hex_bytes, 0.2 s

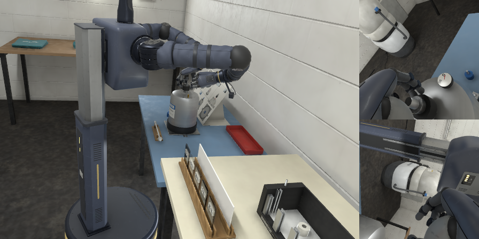R 126 459 1421, -46 50 73, -85 0 -53, 15, tips 15 25 124, 16 68 125, 6 43 75, -10 40 66, -21 39 59. L 91 510 1573, 0 100 -1, 95 0 -30, 49, tips 15 -15 125, 24 -78 125, 6 -79 126, -10 -40 66, -21 -39 60. Base. Camera 1502, 4 42 91, 99 -10 0

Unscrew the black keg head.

800800800800800800D668008008008008008008008008008008008008008008008018047FC7F97F18287D4800800800800800800800800800800800800800800800800800800
